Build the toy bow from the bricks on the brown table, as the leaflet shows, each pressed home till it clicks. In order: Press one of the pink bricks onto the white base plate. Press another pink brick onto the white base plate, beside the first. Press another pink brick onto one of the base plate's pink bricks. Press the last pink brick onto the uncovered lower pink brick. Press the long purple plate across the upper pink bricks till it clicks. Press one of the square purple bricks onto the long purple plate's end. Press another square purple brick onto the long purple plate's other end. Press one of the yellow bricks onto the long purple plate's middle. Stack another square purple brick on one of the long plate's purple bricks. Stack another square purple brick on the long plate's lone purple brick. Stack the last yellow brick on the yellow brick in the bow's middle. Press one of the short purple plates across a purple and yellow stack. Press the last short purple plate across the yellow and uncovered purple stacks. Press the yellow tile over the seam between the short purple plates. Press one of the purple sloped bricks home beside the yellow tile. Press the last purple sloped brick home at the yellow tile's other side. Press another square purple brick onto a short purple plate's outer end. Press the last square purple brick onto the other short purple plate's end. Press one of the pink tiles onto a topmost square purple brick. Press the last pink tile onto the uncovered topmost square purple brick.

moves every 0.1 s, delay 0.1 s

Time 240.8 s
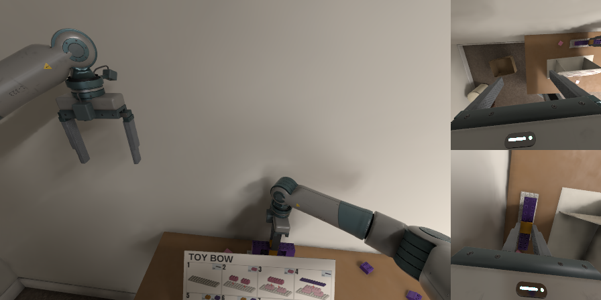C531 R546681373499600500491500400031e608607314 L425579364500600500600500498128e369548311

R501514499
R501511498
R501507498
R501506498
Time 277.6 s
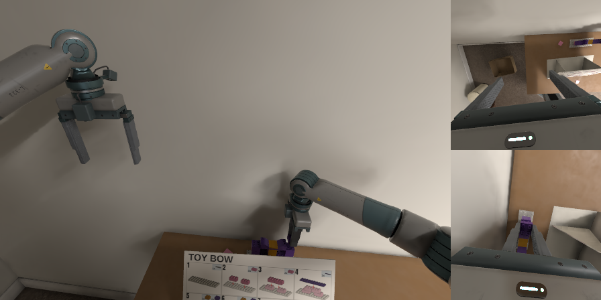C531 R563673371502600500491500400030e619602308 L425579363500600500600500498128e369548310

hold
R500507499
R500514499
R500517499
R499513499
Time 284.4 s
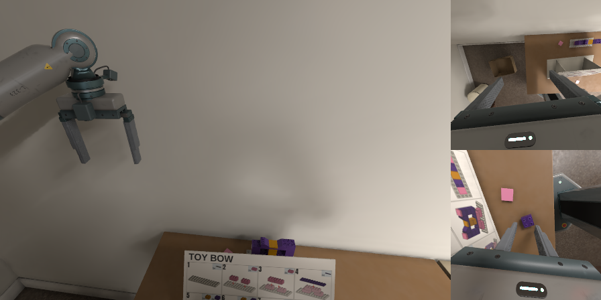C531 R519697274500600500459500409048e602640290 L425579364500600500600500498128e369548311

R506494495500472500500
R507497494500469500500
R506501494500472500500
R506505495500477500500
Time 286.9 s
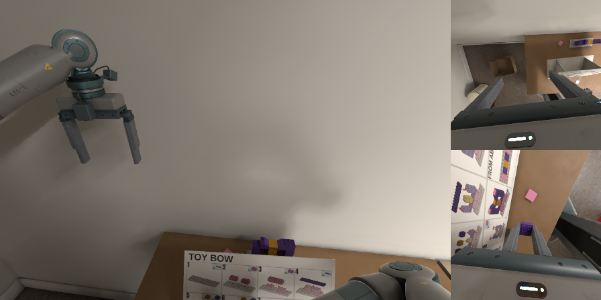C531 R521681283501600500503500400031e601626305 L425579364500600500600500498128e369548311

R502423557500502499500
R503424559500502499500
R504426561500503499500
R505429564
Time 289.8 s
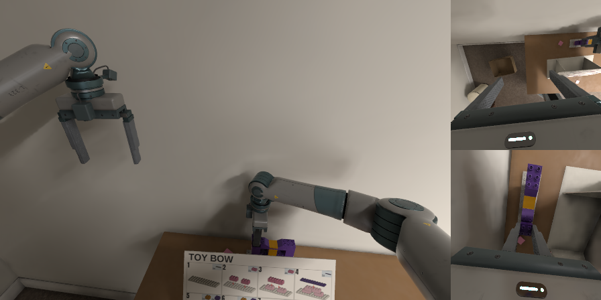C531 R530678374500600500490500400031e597596323 L425579363500600500600500498128e369548310

hold
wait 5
R501500499
R502500499
hold
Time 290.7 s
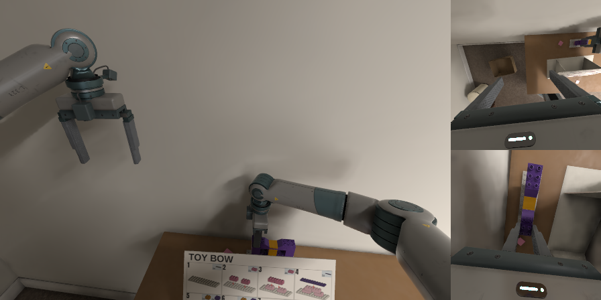C531 R530679374500600500490500400031e597596323 L425579363500600500600500498128e369548310

hold
R501500499
R501502499
R501507499
R501511499
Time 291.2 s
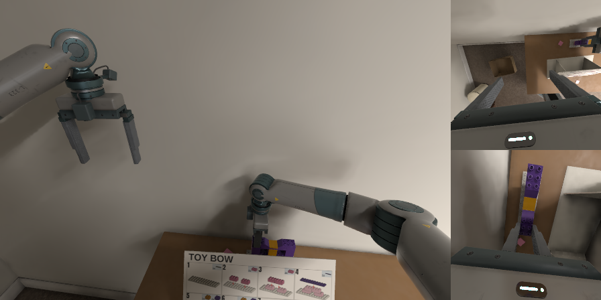C531 R530680375500600500490500400031e597597323 L425579363500600500600500498128e369548310

R501510499
hold
R501503499
R501501499
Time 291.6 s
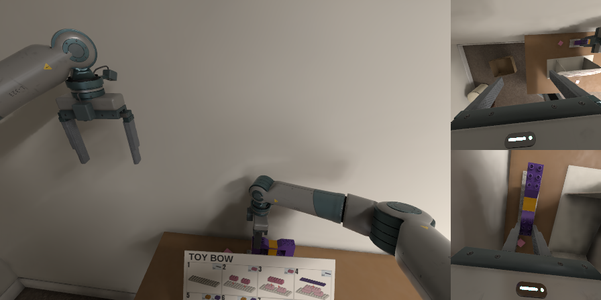C531 R530681375500600500490500400031e596598324 L425579364500600500600500498128e369548311

R501500499
hold
hold
R501500498
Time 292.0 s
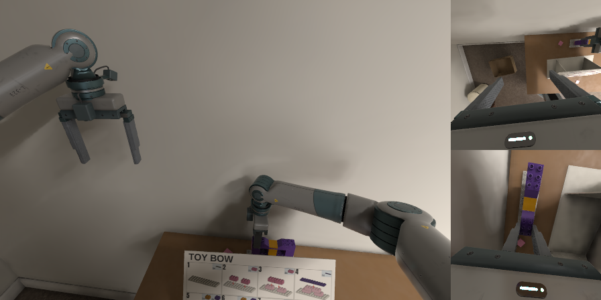C531 R530681375500600500490500400031e596597323 L425579364500600500600500498128e369548310

hold
hold
R501500499500500500517
hold
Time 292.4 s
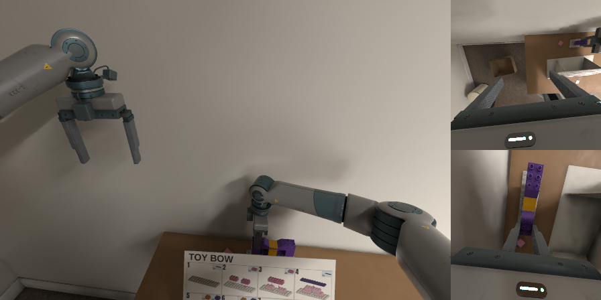C531 R530681375500600500490500400032e597598323 L425579363500600500600500498128e369548310

hold
hold
R500493498
R500482499
R494474500500503500500
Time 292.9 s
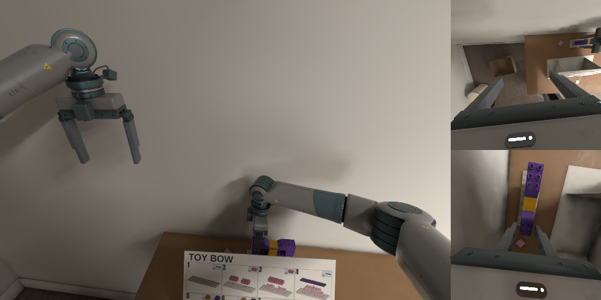C531 R530681374500600500490500400048e597597323 L425579363500600500600500498128e369548310

R483471503500508501500
R471480504500514501500
R462493505500520501500
R458512504500525500500
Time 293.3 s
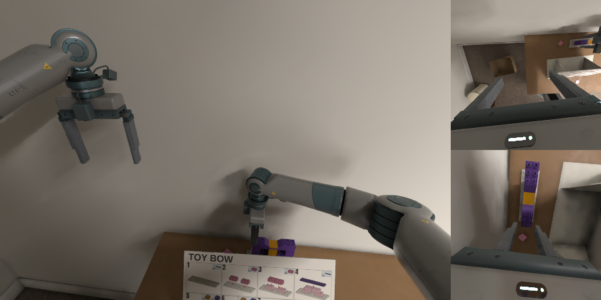C531 R526673376500600500483500401048e594594325 L425579363500600500600500498128e369548310

R457530503500527500500
R460543503501528500500
R464551504501527500500
R471550505501524500500
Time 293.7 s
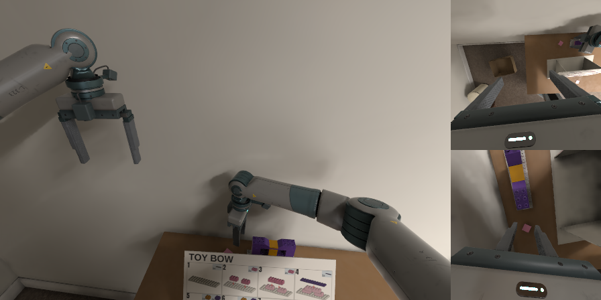C531 R512680377500600500455499411048e580599327 L425579363500600500600500498128e369548310

R479543505501518500500
R487530504501512500500
R494516502
hold
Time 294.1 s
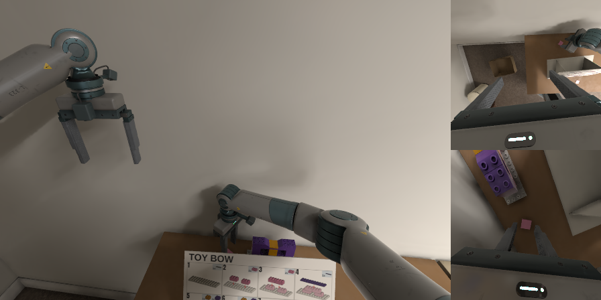C531 R504695379500600500436500424048e567607325 L425579363500600500600500498128e370548310

hold
hold
hold
R501511499
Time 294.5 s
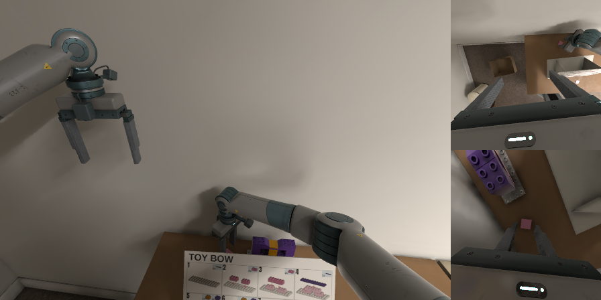C531 R503697379500600500434500425048e566608325 L425579363500600500600500498128e369548310

R501521499
R501525498
R500520499
R500512499
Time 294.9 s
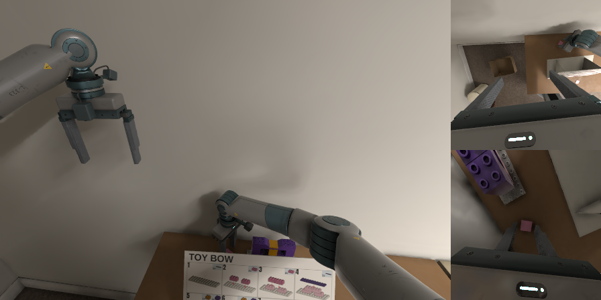C531 R503702380500600500434500425048e564611324 L425579363500600500600500498128e369548310

hold
R501501499
hold
hold
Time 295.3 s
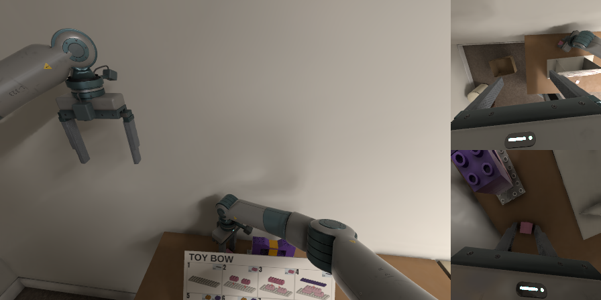C531 R503706380500600500434500425048e562612323 L425579363500600500600500498128e369548310

hold
R501499499500500500460
R501499499500500500460
R501498499500500500469
hold
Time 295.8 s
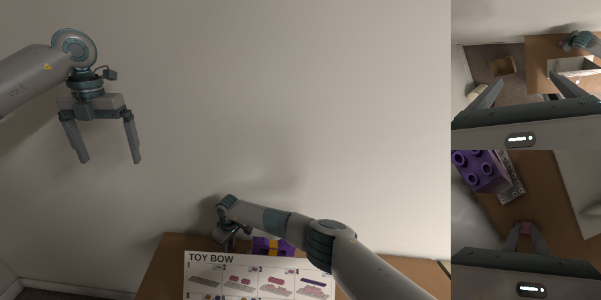C531 R503706380500600500434500425031e562612323 L425579363500600500600500498128e369548310

R501491499
R501480499
R503465498500498501500
R506452496500495501500
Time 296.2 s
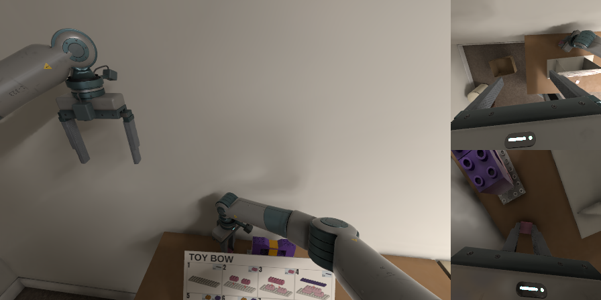C531 R503702380500600500434500425031e563611324 L425579363500600500600500498128e370548310

R512444494500491501500
R520440493500487500500
R530442492499483500500
R539446491499481500500
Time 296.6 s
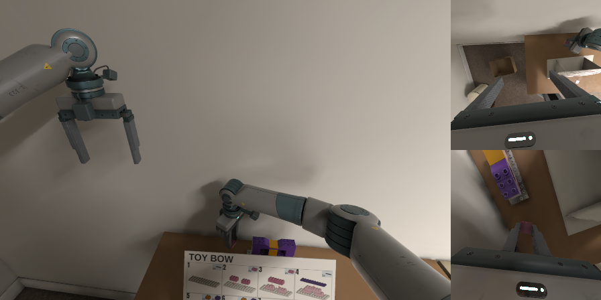C531 R507685378499600501442501418031e574603327 L425579363500600500600500498128e369548310

R551456491499480500500
R564467491499479500500
R574480490499479500500
R582490490499480499500
